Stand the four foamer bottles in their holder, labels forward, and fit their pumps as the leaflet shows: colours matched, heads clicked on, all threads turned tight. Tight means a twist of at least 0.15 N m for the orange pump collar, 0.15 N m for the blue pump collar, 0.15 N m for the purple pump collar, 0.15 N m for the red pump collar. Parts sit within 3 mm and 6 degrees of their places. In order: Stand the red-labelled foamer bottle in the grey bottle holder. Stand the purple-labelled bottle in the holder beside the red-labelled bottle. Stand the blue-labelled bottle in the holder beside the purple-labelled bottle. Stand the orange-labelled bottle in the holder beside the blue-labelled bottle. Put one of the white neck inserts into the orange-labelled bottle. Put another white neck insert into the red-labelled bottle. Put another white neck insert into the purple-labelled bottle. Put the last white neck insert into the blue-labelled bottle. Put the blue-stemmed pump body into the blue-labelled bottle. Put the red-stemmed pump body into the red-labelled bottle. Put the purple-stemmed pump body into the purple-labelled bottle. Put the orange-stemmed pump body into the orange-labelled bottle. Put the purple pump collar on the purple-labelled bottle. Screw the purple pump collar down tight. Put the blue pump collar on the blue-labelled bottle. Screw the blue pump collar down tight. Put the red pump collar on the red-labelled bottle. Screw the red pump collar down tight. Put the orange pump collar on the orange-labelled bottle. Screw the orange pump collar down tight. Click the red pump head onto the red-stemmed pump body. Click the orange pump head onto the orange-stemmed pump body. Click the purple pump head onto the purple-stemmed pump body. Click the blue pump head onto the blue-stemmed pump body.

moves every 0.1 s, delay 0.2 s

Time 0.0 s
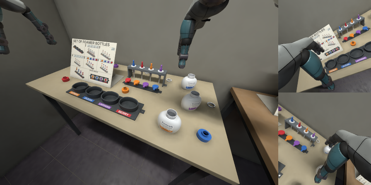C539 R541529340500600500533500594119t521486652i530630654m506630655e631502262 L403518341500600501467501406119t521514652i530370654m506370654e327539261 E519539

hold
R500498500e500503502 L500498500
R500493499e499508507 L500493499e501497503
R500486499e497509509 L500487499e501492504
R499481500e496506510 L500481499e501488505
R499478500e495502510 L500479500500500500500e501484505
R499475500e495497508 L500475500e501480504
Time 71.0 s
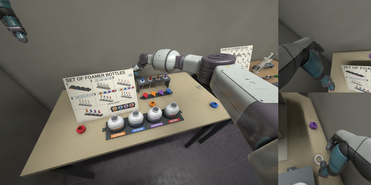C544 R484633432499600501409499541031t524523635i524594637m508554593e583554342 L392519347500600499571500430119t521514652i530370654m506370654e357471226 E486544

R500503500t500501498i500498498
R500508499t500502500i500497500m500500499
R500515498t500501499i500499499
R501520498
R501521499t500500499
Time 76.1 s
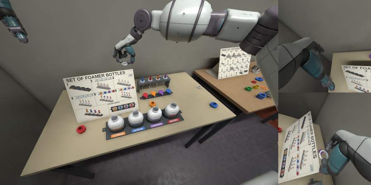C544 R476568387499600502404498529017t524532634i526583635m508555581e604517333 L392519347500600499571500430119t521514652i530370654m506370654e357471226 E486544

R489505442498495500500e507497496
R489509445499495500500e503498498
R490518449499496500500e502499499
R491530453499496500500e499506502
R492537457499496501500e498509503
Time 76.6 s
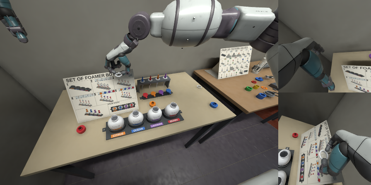C544 R471571358499600502402499522017t524532634i526583635m508555581e608514330 L392520347500600499571500430119t521514652i530370654m506370654e357471226 E486544

R493541458499496501500
R493541459499497500500
R493542459499497500500
R492542460500497500500e488516509 Le500500501
R494541465500497500500e488517508
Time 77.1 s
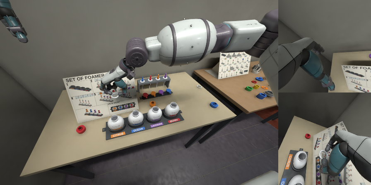C544 R467590336499600501401499516017t524532634i526583635m508555581e606518332 L392519347500600499571500430119t521514652i530370654m506370654e357471226 E486544

R495535473e489518507 Le500500500
R497528483500498501500e494517505
R499521490
R499508498
hold
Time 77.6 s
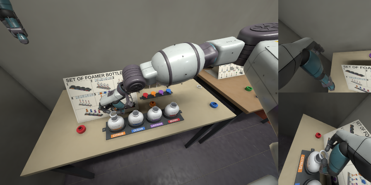C544 R464608322499600501401499512017t524532634i526583635m508555581e601527336 L392520347500600499571500430119t521514652i530370654m506370654e357472226 E486544

hold
R500500500
hold
R500501500
R499504501499500499500
R499508502498500499500
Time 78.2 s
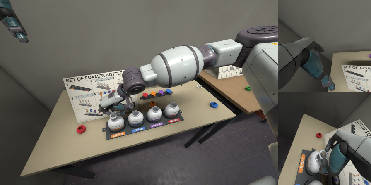C544 R464610322499600501401499512017t524532634i526583635m508555581e601529336 L392520347500600499571500430119t521514652i530370654m506370654e357471226 E486544

R499514503497500499500
R499517503497500499500
R499516501
R500511501
R500506500
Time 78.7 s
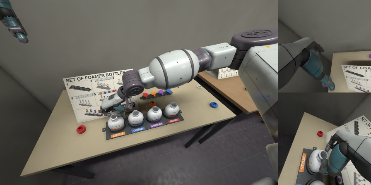C544 R463616323501600497401501511017t524532634i526583635m508555581e599532337 L392520347500600499571500430119t521514652i530370654m506370654e357471226 E486544

R501504500
hold
hold
R500503500
Re498497501
hold
